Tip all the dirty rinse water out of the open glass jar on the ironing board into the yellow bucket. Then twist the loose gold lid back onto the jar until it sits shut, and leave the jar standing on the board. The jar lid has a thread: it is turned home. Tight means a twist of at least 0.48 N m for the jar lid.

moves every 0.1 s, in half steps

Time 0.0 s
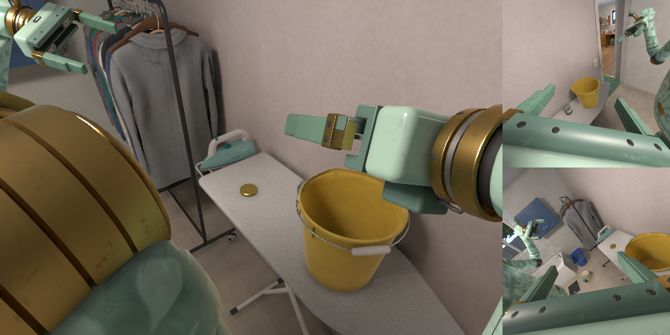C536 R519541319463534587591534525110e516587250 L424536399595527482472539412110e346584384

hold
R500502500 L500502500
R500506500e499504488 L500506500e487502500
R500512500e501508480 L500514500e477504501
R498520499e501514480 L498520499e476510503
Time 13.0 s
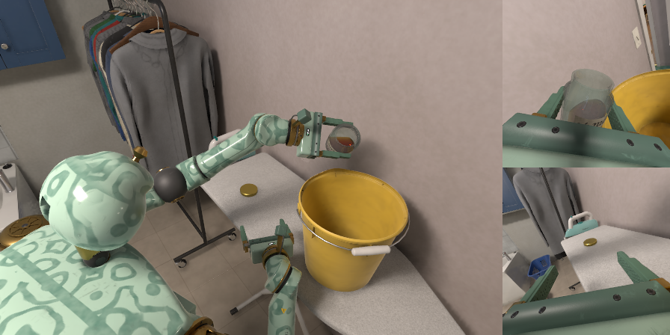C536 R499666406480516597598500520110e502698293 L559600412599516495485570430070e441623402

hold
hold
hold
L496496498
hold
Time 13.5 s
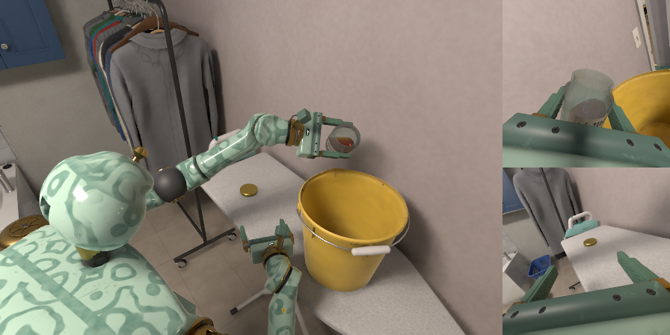C536 R499666406480516597598500520110e502698293 L558600412599516495485570430070e441624402

hold
hold
L498496499512502499500
L498496499524504497500
L498498499530506498500
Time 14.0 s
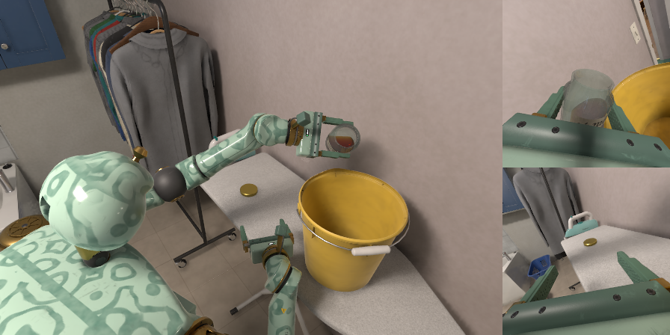C536 R499666406480516597598500520110e502698293 L558600412599515495485578439070e440623402

L498498499535506498500
L498496499535506498500
L498496499535506498500
L498496499535506498500
L498498499535506498500
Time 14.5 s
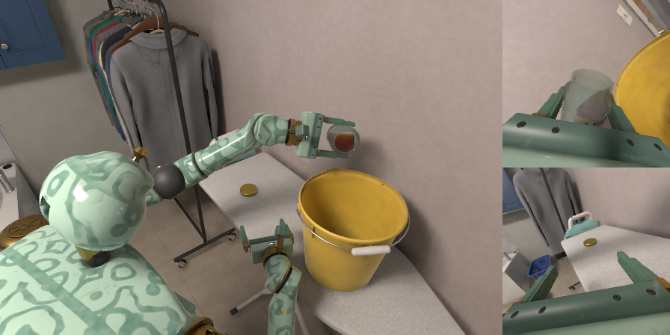C536 R499666406480516597598500520110e502698293 L558600412599516495484594469070e440622403

L498498499535506498500
L498498499535506498500
L498498499535506498500
L498496499535504498500
L498496499535504498500
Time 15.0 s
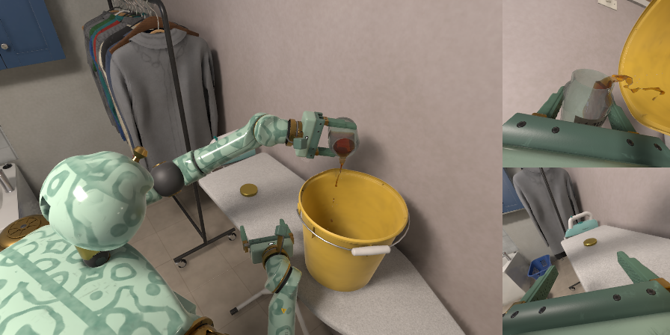C536 R499666406480516597598500520110e502698293 L558600412599516495485599503070e439621404

L498496499535506498500
L498498499535506498500
L498498499535506498500
L499496497534506500500
L499498497534506500500
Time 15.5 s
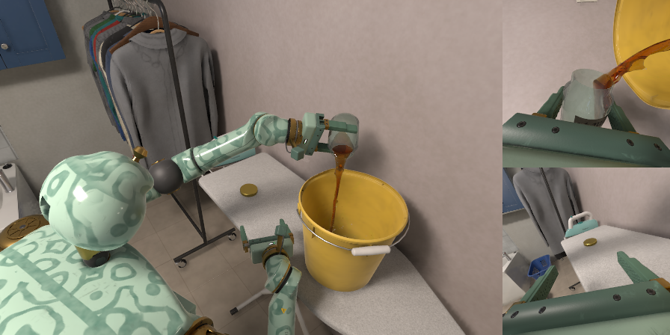C536 R499666406480516597598500520110e502698293 L559600412599516495487592536070e438619405

L499498497535506498500
L498498499535506498500
L497498501532506499500
L498496499530504498500
L498498499526504498500
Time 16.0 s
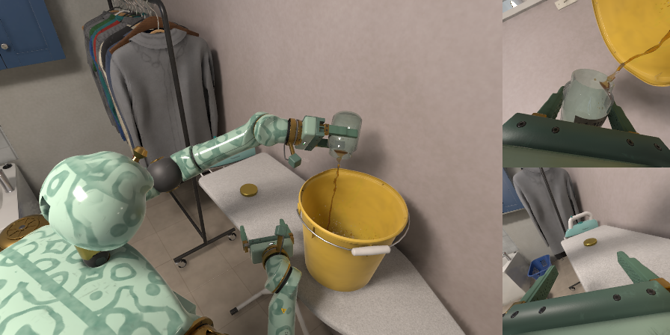C536 R499666406480516597598500520110e502698293 L558600412599516495491575565070e437618406

L498498499521504500500
hold
L498498499503500499500
hold
hold
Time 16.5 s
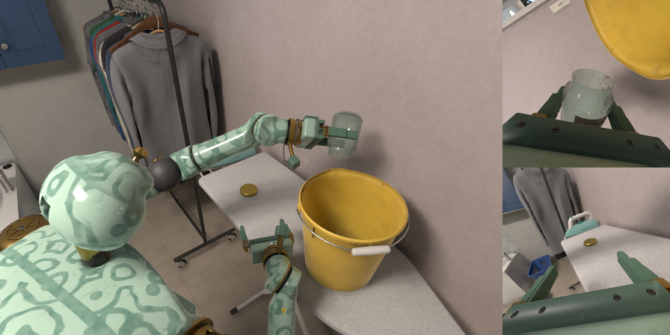C536 R499666406480516597598500520110e502698293 L558600412599516495492572569070e437617406

hold
hold
hold
hold
hold
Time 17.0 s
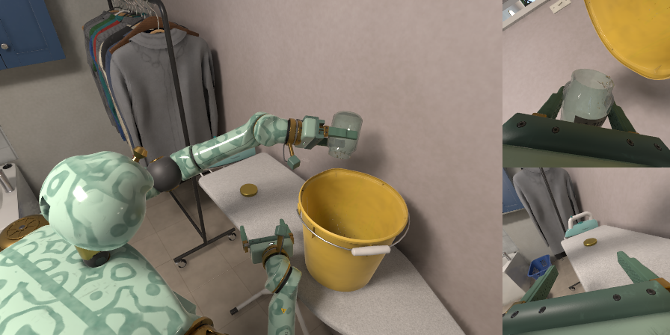C536 R499666406480516597598500520110e502698293 L558600412599516495492572569070e437617406

hold
hold
hold
hold
hold
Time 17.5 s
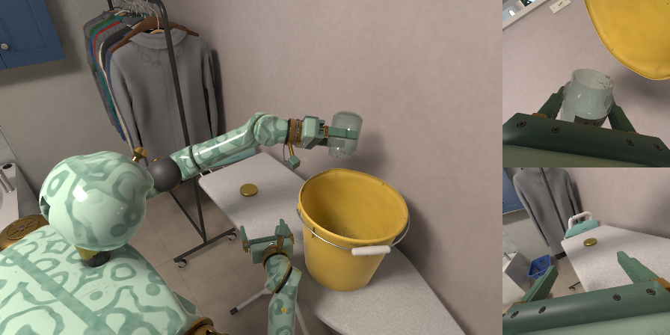C536 R499666406480516597598500520110e502698293 L558600412599516495492572569070e437617406

hold
hold
hold
hold
hold
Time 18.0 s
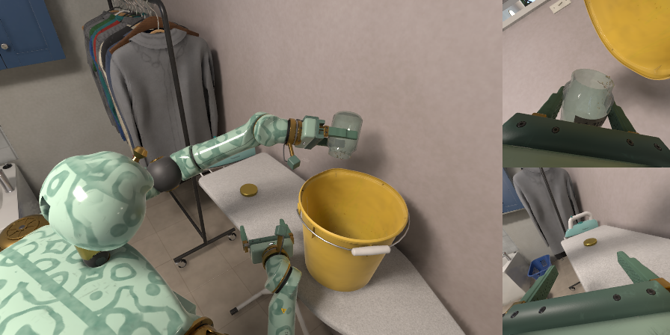C536 R499666406480516597598500520110e502698293 L558600412599516495492572569070e437617406

hold
hold
hold
hold
hold
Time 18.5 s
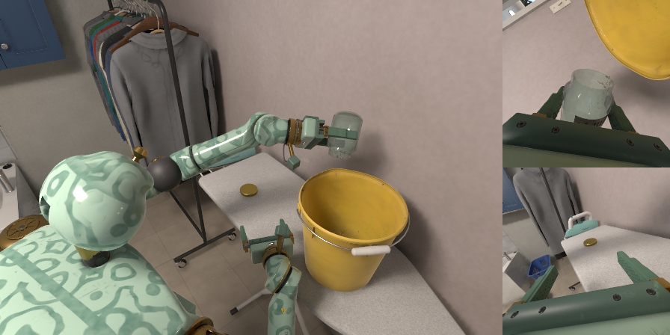C536 R499666406480516597598500520110e502698293 L558600412599516495492572569070e437617406

hold
hold
hold
hold
hold
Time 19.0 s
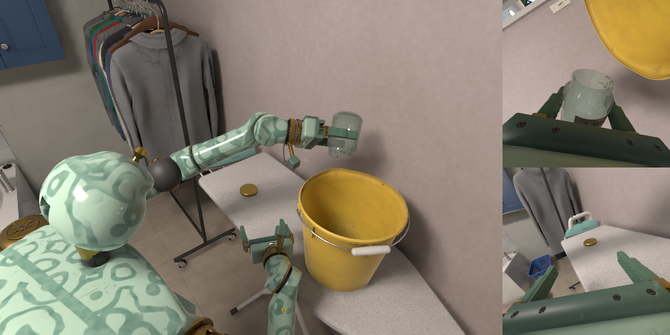C536 R499666406480516597598500520110e502698293 L558600412599516495492572569070e437617406

hold
hold
hold
hold
hold
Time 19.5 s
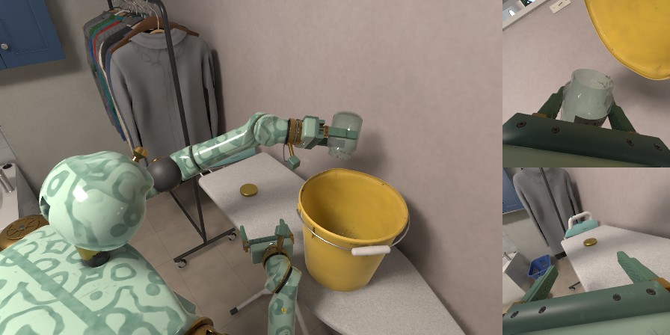C536 R499666406480516597598500520110e502698293 L558600412599516495492572569070e437617406

hold
hold
hold
hold
hold
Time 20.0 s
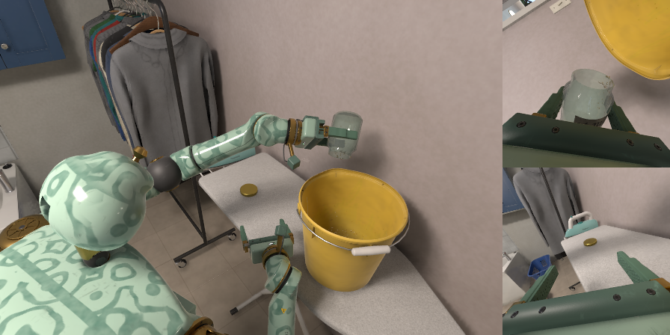C536 R499666406480516597598500520110e502698293 L558600412599516495492572569070e437617406

hold
hold
hold
L498498499477496501500
L499498497449492502500
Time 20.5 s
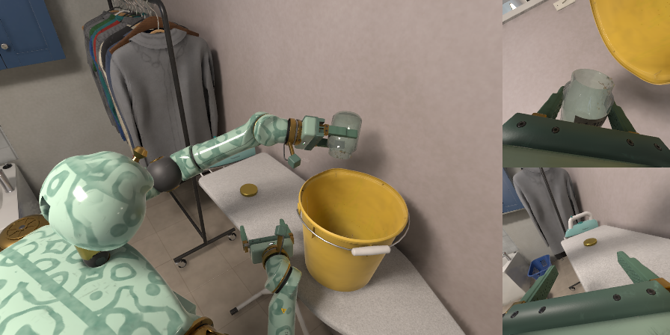C536 R499666406480516597598500520110e502698293 L558600412599516495490581558070e437618406

L499498497427488502500
L498498499412484504500
L498498499405484504500
L499498497405484504500e510518489
L499498497412486504500
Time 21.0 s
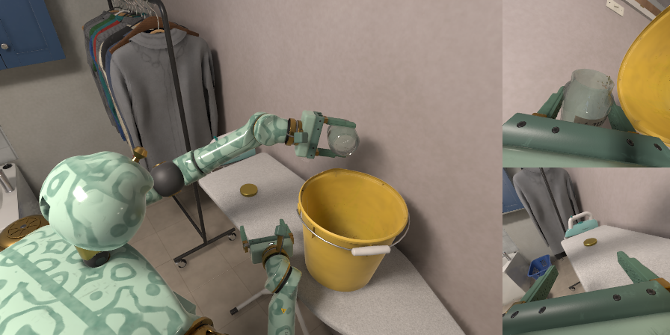C536 R499666406480516597598500520110e502698293 L558600412599516495483596476070e439621404

L495500502424488503500
L466502518443492501500
L433506537459496501500
L417516547465498502500
L415524546464498504500
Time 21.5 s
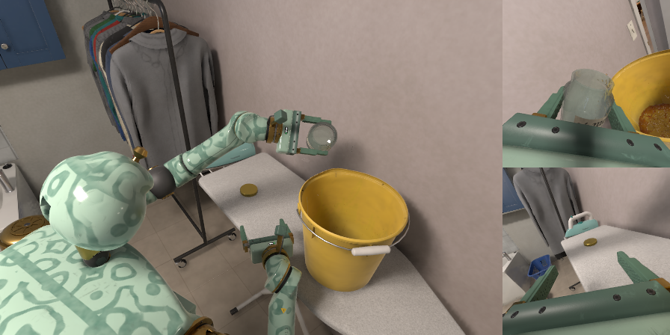C536 R499666406480516597598500521110e502698293 L544603420599516493484573434070e430630412

L418534540462498503500
L418542536463498501500
L421552533465498502500e438570519
L424562528464496504500
L428570521466494505500
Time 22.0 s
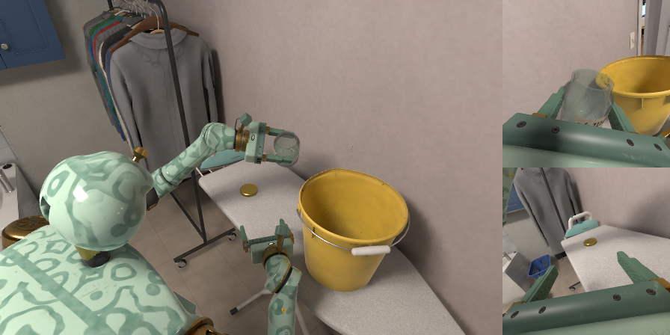C536 R499666406480516597598500521110e502698293 L522617430598516492486545412070e412647420

L432576518467496503500
L438584515468496501500
L445590510470494502500
L451592503473494504500
L454596501476494503500e451566465
